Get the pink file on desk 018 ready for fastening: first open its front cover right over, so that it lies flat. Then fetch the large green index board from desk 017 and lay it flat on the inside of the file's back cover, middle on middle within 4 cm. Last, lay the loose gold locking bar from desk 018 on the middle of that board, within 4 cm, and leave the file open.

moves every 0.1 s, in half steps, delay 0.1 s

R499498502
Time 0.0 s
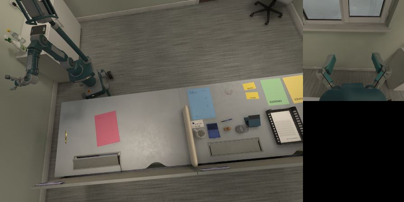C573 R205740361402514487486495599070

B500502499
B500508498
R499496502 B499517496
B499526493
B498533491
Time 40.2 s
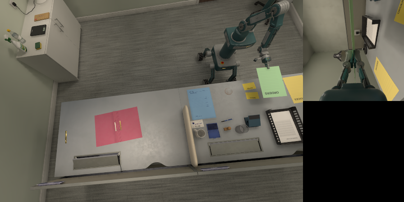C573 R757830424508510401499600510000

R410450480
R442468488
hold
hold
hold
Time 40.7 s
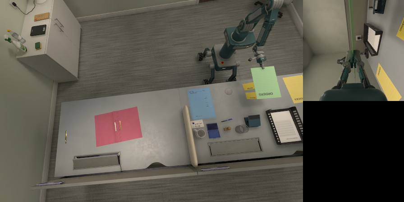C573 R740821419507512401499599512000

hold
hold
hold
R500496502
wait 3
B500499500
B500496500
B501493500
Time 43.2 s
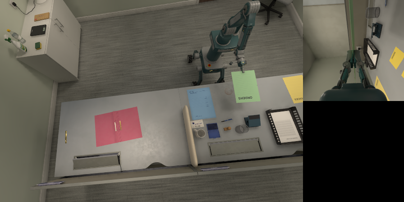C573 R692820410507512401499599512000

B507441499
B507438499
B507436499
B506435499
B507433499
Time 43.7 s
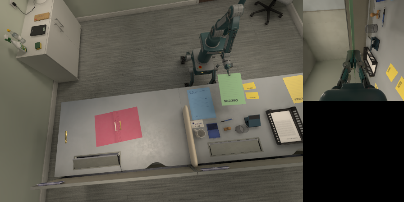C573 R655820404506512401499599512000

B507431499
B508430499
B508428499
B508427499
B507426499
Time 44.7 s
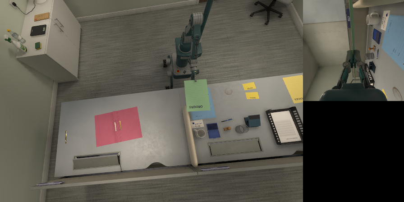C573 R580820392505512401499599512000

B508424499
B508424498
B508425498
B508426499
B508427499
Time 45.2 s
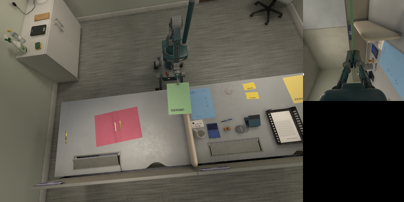C573 R538820385505512401499599512000

B508427499
B507429499
B507430499
B507432499
B507434499
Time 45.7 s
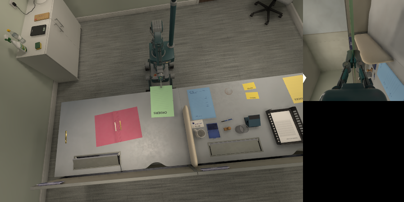C573 R495820378504512401499599512000

B507436498
B507438498
B506439499
B506442499
B506445499
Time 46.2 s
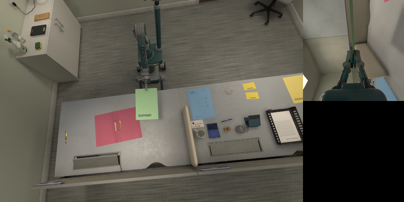C573 R464820373504512401499599512000

B506448499
B505450500
B505453500
B504456499
B504459499
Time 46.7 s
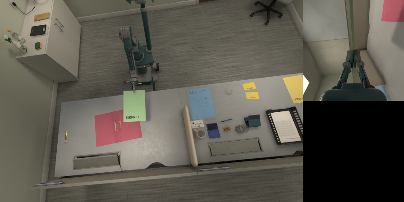C573 R435820369504512401499599512000

R502496502500500500500 B504462499
B504466499
B503470500
R502496502500500500500 B503473500
B503476499
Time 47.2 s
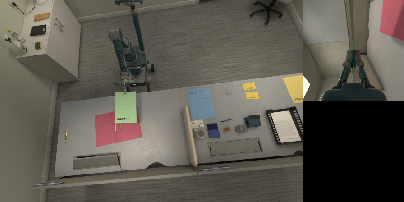C573 R415820366503512401500599512000

B502480499
B501484500
B501487500
B501491500
B501495500
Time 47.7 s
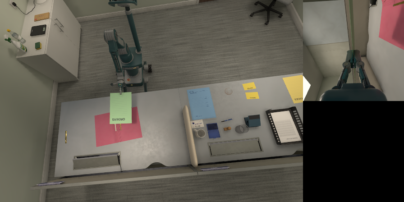C573 R404820365503512401500599512000

B501497500
B501495500
B501488500
B502479500
B503471500
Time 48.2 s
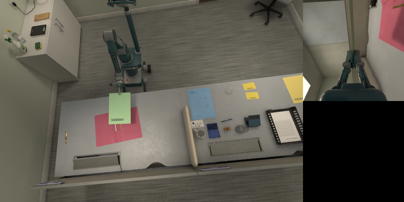C573 R401820364503512401499599512000

B504464500
B504458500
B505453501
B506447501
R498498502 B506442500
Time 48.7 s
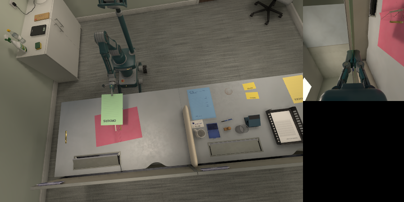C573 R381820362503512401500599512000

B506438500
B507435501
B508432501
B508430500
B507429500
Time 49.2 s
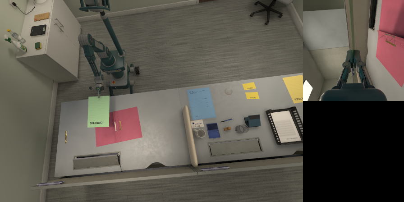C573 R348821357504512401499599512000

B507429500
B507429500
B508430501
R498496502 B507433501
B507437500
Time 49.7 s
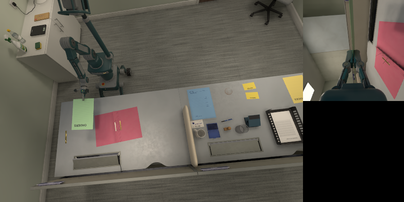C573 R309820351504512401500599512000

B506441500
B506446500
B505451500
B505457501
B504463501
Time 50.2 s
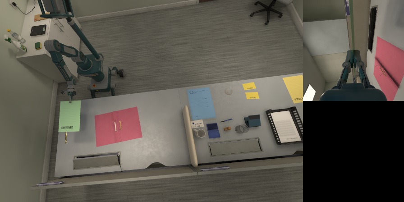C573 R278820347504512401500599512000

B503470500
B502478500
B502486500
B501493500
hold
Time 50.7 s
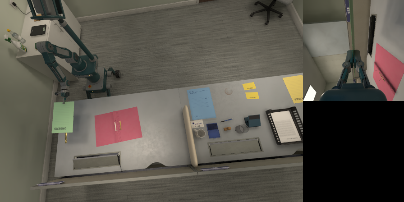C573 R263820344504512401500599512000

hold
hold
hold
R542514491500498500500
R585530479500496500500
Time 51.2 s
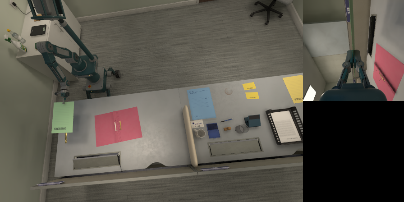C573 R263820344504512401500599512000

R605540474500496500500
R601540474502494500500
R601540474502494500500
R599540474500494500500
R597544475500494500500
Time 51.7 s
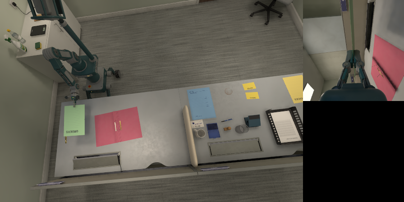C573 R289831337508513401499599513000

R595546475500494500500
R593548475502494500500
R593550475502494500500
R589554475500494500500
R587558473500494500500
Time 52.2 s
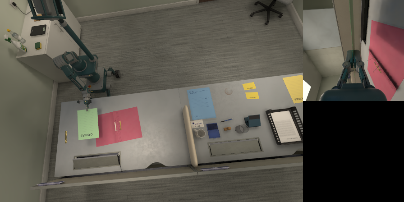C573 R318846329513514402498599514000

R581564473502494500500
R575570473502494500500
R557582474
R541586475500496500500
R519570485500496500500
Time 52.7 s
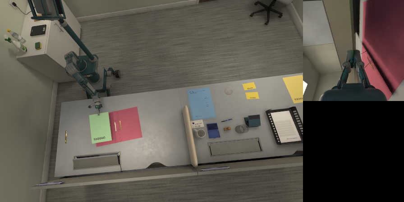C573 R337864322517515403497599515000

R504548496
R498528502
R500514502
R500504502
hold
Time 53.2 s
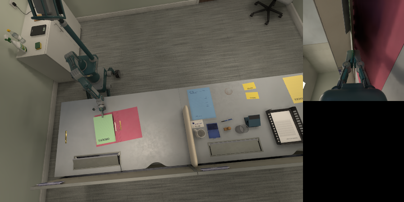C573 R341878320518515403497599515000

hold
hold
hold
R498496502500500500522
hold
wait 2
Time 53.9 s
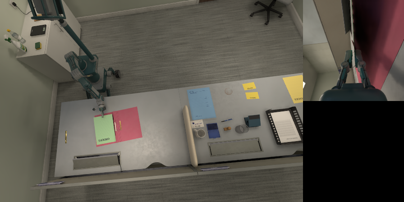C573 R341878320518515403497599515020

hold
hold
R500498498508500500500
R500502494520500503500
R498506494530500505500
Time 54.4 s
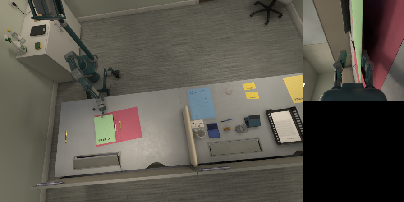C573 R341878320518518403497598517028

R498510498534500507500
R498510500536500507500
R496510502538500507500
R496506504536500507500
R496502506536500507500
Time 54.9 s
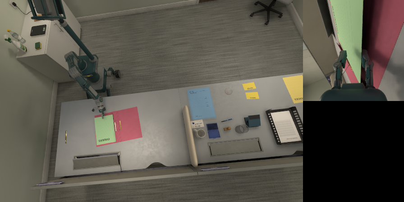C573 R341882319516551415490586550028

R496500510534500505500
R499498516526500503500
R497498524516500503500
R495494528
R493484530504500500500
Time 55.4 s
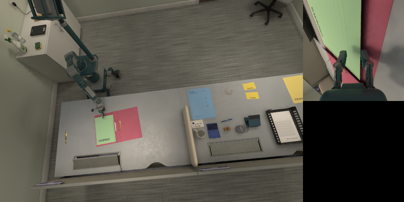C573 R340883322513569429487572568028

R491468532506500500500
R493442526506500502500
R495420518
R496428510
R496462504
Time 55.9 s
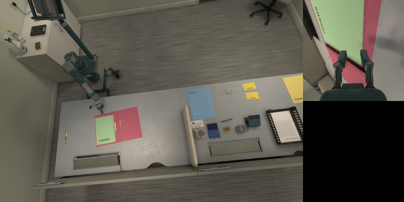C573 R339869329513572432486570571028

hold
hold
R498496502
B504501500
B517501500
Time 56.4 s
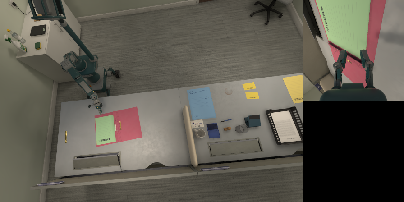C573 R339867329513572432486569571028

B532500500
B541500501
B540500501
B529500500
hold
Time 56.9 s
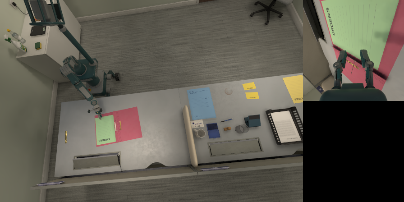C573 R340867314513572432486569571028

hold
hold
hold
hold
hold
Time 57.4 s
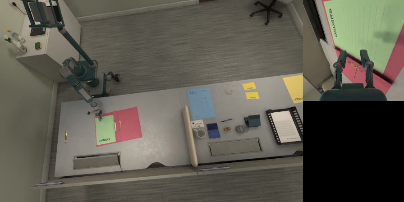C573 R340867311513572432486569571028

R496496500500500498500
R494494494500502496500
R490494486500504492500
R485494478500508488500
R479492471501510484500
R475490465503510480500
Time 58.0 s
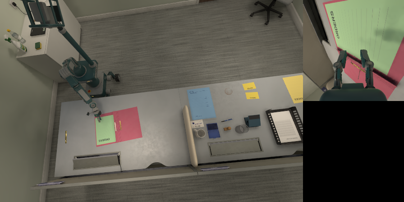C573 R338866307515571431494570571028

R467490461503512478500
R461490457503516474500
R454490454505518472500
R444488452507518472500
R434490452509520472500
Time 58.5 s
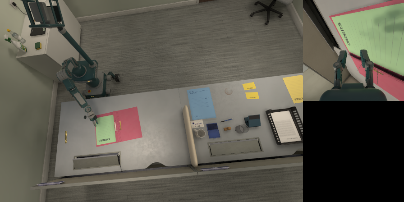C573 R330865296521570432517566573028

R428492454511522472500
R420494455513524472500
R413494459517524471500
R403498463519526473500
R395500470519530475500
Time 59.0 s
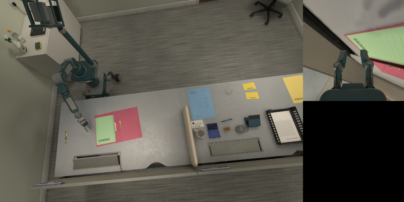C573 R310864283527572436548548573028

R391502476521532477500
R387502482521532481500
R384504488521534483500
R384504494522534485500
R386506500522534487500
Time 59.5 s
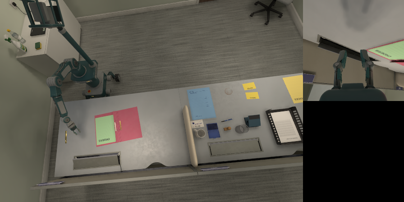C573 R280865276523579443575523562028

R388506504522536489500
R392504508520534491500
R400502511518532493500
R410502513516530495500
R422502515512526498500
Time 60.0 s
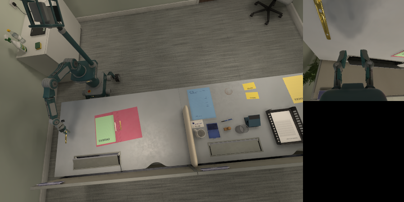C573 R251867277515587453592505538028

R432502512510522498500
R446500512510518500500
R462500509506514500500
R476496507502508500500
R490498504502504500500
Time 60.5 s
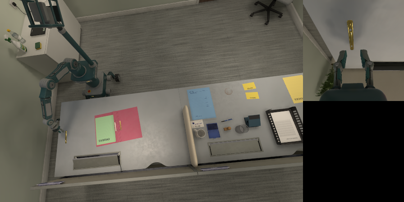C573 R234868279508591459598500520028

R498496502
hold
hold
R507520474500500500508
R512544446
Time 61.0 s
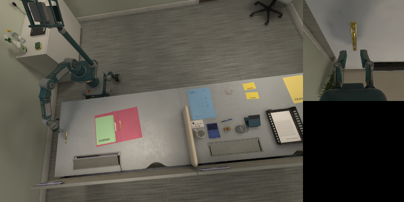C573 R233869279507591460598500518028

R514564443500498500500
R510564456
R505552476
R502530492
R500516500
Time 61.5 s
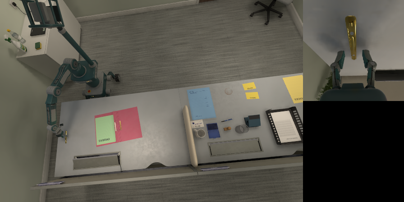C573 R235884267508592461598500519036

R500510502
hold
R500498502
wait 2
R500502502
R500504502
R500506502
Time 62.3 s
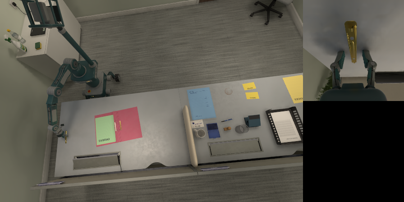C573 R236886267508591460598500518036

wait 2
R500506502500500500490
R500506502500500500490
R500506502500500500490
R500506502500500500490
R500508502500500500490
